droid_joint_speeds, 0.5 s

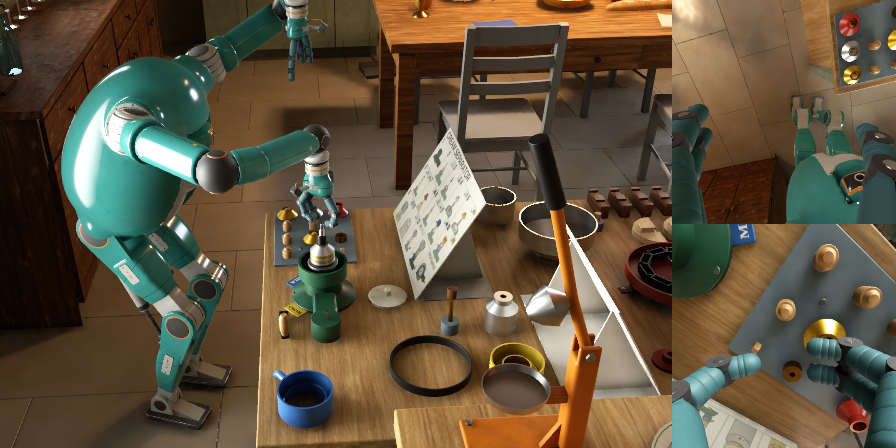R joints 104 58 -74 100 87 -86 -82, 529 -146 835, 4 -3 -100, -84 54 -5, 36, tips 0 -28 130, 12 26 131, -12 26 130. L joints 124 82 -51 115 -55 115 -17, 375 229 1114, 0 0 -100, 0 -100 0, 126, tips 0 75 145, 12 -74 147, -12 -74 147. Torso joints 389. Base. Camera 997 -1829 1871, -21 83 -51, 97 24 -2

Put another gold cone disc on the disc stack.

[-0.11, -0.19, -0.08, 0.10, -0.17, 0.09, 0.13, 0.71, 0.000, 0.000, 0.000, 0.000, 0.000, 0.000, 0.000, 0.000, 0.000, 0.00, 0.00, 0.00, 0.00, 0.00, 0.00, 0.00, 0.00, 0.000, 0.000, 0.000, 0.000, 0.000, 0.000, 0.000, 0.000, 0.000, 0.000, 0.000, 0.000, 0.000]
